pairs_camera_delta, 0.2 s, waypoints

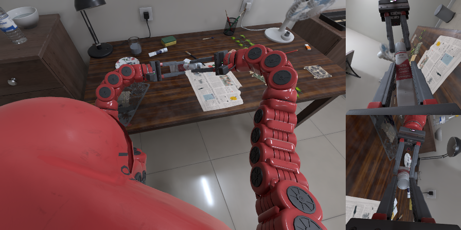R 88 -205 631, -80 -9 60, -22 -88 -43, 25. L 40 -207 659, 96 -19 20, 9 91 40, 31. Camera 613, 0 -57 -82

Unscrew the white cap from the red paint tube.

R: position x=+0 y=+0 z=+0 rotation rx=+46.6 ry=+5.4 rz=-35.4 grip=-6 | L: position x=+0 y=+1 z=+1 rotation rx=+0.2 ry=-0.2 rz=+0.5 grip=-7
